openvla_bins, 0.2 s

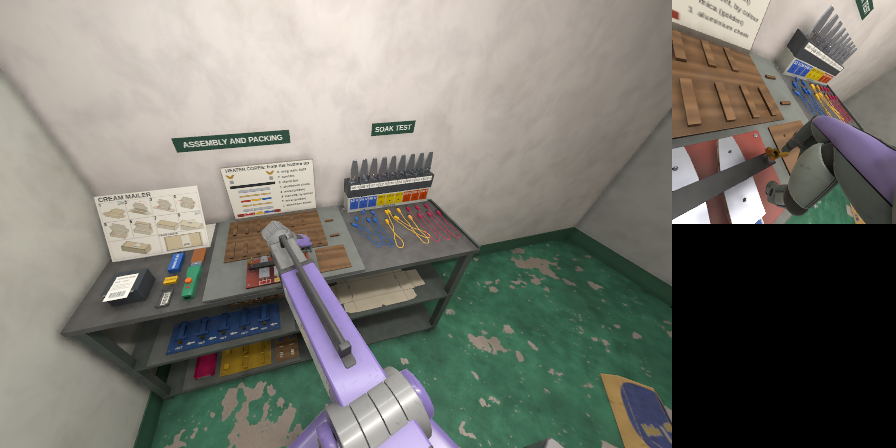R -149 129 1003, 0 78 62, 67 -47 58, 23, tips 15 19 122, 15 79 123, 6 35 83, -9 30 74, -18 32 66. Base. Camera 1618, 0 -78 -62

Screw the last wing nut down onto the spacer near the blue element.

127 132 123 128 125 125 62 128 128 128 128 128 128 128 128 129 128 128 130 128 128 129 128 128 128
